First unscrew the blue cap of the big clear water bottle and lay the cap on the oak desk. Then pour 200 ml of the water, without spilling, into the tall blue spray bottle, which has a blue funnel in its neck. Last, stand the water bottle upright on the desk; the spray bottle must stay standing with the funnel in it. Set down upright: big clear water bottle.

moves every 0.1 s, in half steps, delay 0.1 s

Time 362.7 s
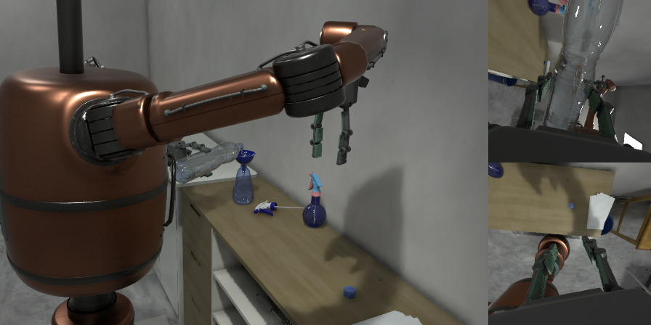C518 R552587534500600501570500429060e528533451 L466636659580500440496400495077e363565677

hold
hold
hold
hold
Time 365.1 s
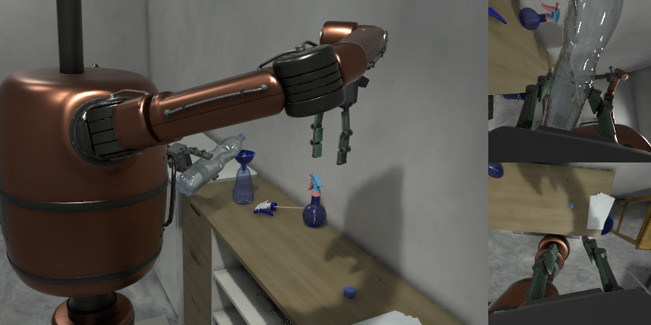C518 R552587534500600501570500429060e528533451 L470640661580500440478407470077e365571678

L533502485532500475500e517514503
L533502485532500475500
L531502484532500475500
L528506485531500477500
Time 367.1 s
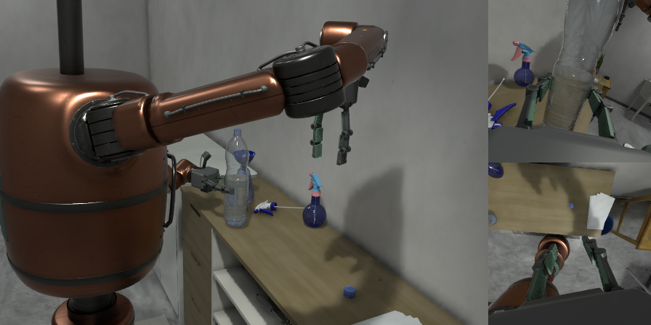C518 R552587534500600501570500429060e528533451 L494656651580499439439498420076e377597675

L498506499e503506499
L498502499501498498500e500502500
hold
hold
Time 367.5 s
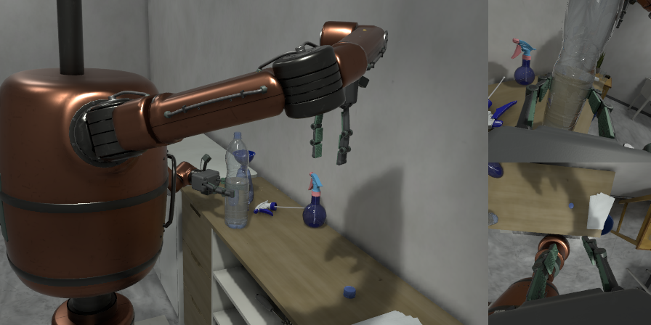C518 R552587534500600501570500429060e528533451 L494658651580499440440499420076e378598675

L500500500500500500500
hold
hold
L500496500
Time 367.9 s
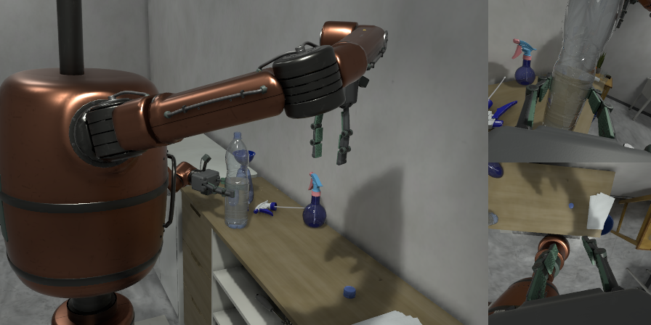C518 R552587534500600501570500429060e528533451 L494658651580499440440499420076e378598675

hold
hold
hold
L500496500500500500500
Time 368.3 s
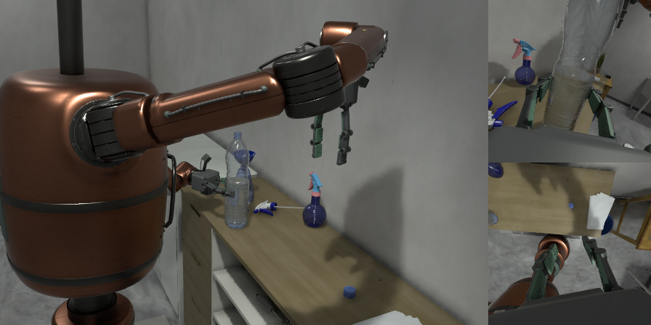C518 R552587534500600501570500429060e528533451 L495658651580499440440499420076e378598675

hold
hold
hold
L498496499500500500528
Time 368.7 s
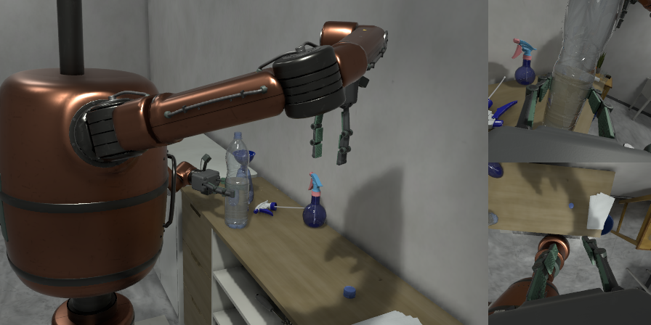C518 R552587534500600501570500429060e528533451 L495658651580500440440499420076e378598675

L498498499
L498502499
hold
hold
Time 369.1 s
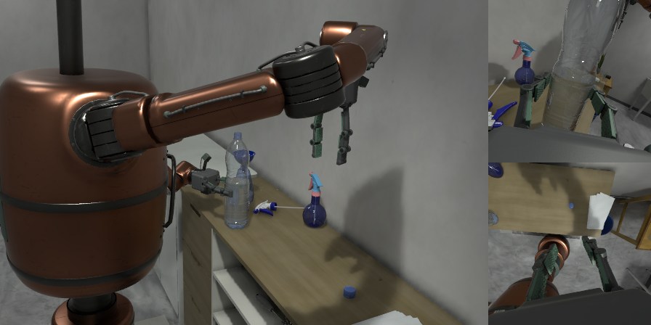C518 R552587534500600501570500429060e528533451 L494657651580499440440499420093e377598675

hold
L498502499500500500520
L492500505501500498500
L484498511
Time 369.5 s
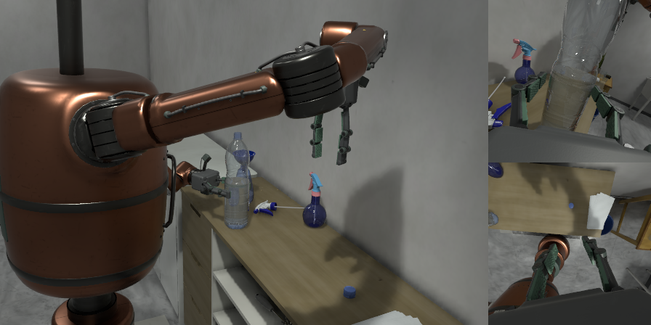C518 R552587534500600501570500429060e528533451 L494658651580499440440499420105e377598675

L464490527
L443482542
L421472559
L407466570e457444509
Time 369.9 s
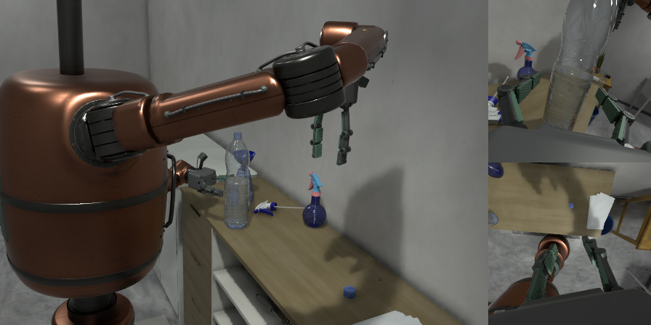C518 R552587534500600501570501429060e528533451 L490657654580499440440500420125e375596675

L402464571
L409466568
L425472557
L444480541
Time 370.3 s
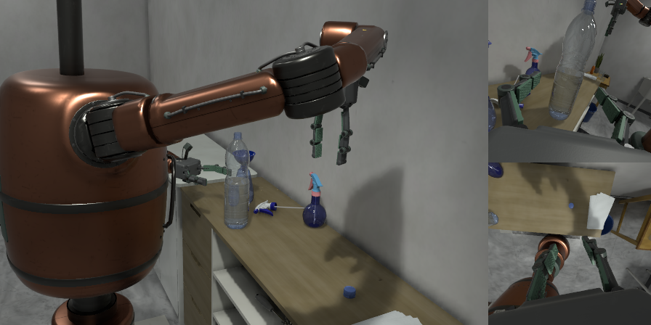C518 R552587534500600501570500429060e528533451 L474651666580500440440500420125e367586676

L466488524
hold
hold
hold
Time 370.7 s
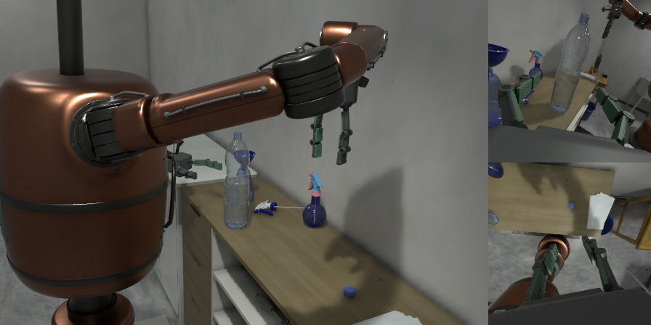C518 R552587534500600501570500429060e528533451 L466648672580499440440500420125e364583676

hold
hold
hold
hold
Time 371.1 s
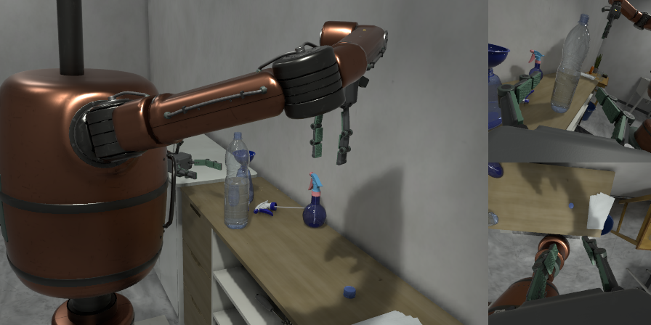C518 R552587534500600501570500429060e528533451 L466648672580499440440500420125e364584676

hold
hold
hold
hold
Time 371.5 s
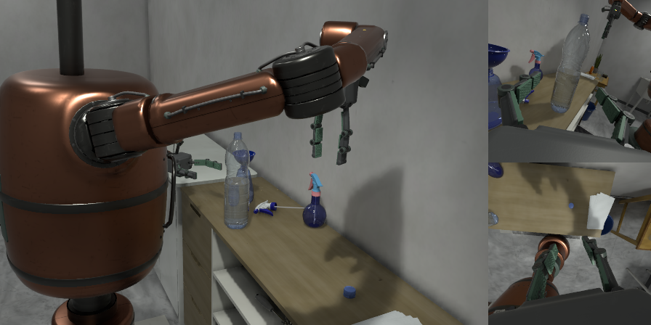C518 R552587534500600501570500429060e528533451 L466648672580499440440500420125e364584676

hold
hold
hold
hold
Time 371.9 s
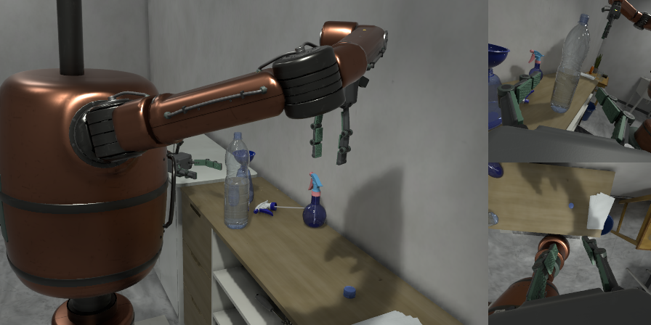C518 R552587534500600501570500429060e528533451 L466648672580499440440500420125e364584676

hold
hold
hold
hold
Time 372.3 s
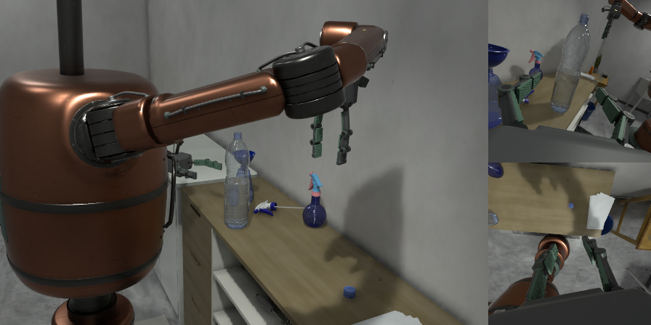C518 R552587534500600501570500429060e528533451 L466648672580499440440500420125e364584676

done
